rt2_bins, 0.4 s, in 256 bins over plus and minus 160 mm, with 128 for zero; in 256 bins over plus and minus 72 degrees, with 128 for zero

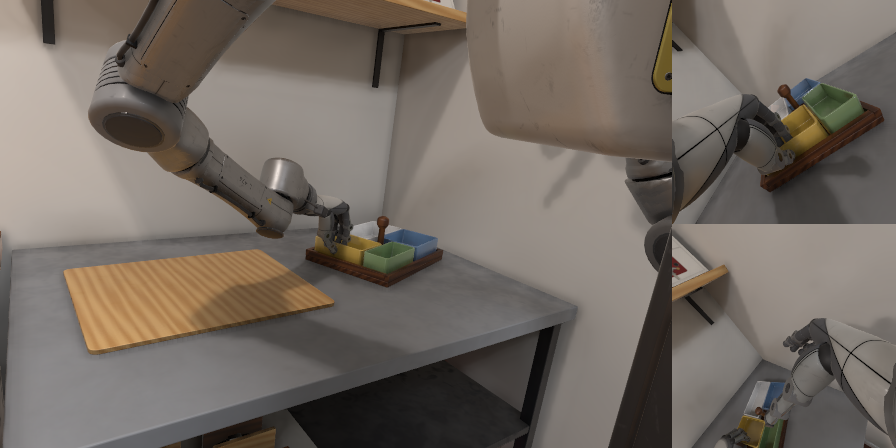R 598 -149 420, 54 63 -56, 73 -68 -7, 104, tips 9 -10 133, 25 112 135, 7 113 135, -11 113 131. L 718 146 53, 27 -25 -93, -67 65 -37, 10, tips 17 -38 133, 25 -64 135, 7 -64 135, -11 -65 131. Base. Camera -251 277 352, 96 -12 -25, -10 -99 10

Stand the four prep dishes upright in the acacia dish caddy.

0 128 128 128 128 128 128 0 128 128 128 128 128 128 128 128 128 128 128 128 128 128 145 128 128 128 220 128 128 129 128 128 128 128 128 128 128 128 128 128 128 128
